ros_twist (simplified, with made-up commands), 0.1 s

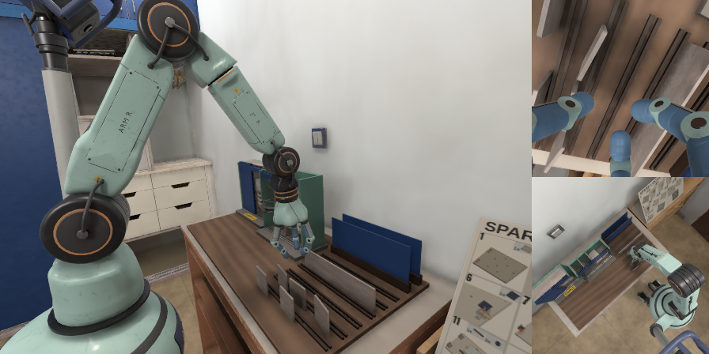R 426 -40 138, 13 -1 -99, 98 -12 13, 31, tips 0 -33 147, 16 10 147, -16 9 147. Base. Camera 68 -535 476, 48 85 -21, 86 -50 -8

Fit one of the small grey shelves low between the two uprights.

twist: {linear: {x: -0.083, y: 0.070, z: -0.057}, angular: {x: 0.02, y: 0.31, z: -0.06}}
gripper: {position: 0.024}
thumb: {thumb_x: 0.000, thumb_y: 0.041, thumb_z: 0.001}
index: {index_x: 0.000, index_y: 0.000, index_z: 0.000}
middle: {middle_x: 0.000, middle_y: 0.000, middle_z: 0.000}
cmd_vel: {linear: {x: 0.000, y: 0.000}, angular: {z: 0.00}}
